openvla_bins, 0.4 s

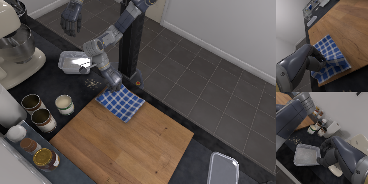R -319 -306 899, -16 64 75, -31 69 -66, 32, tips 15 23 125, 21 70 125, 4 70 126, -12 70 122, -27 73 110. L -135 -11 907, -11 54 83, -81 -53 23, 0, tips 15 -38 124, 22 -52 126, 4 -51 125, -12 -47 122, -28 -49 109. Camera 1754, 12 -54 -83

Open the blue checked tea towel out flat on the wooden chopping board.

128 128 128 128 128 128 85 128 128 128 128 128 128 128 128 128 128 128 128 128 128 128 131 125 120 128 128 128 0 128 128 128 128 128 128 128 128 128 128 128 128 128 128 128
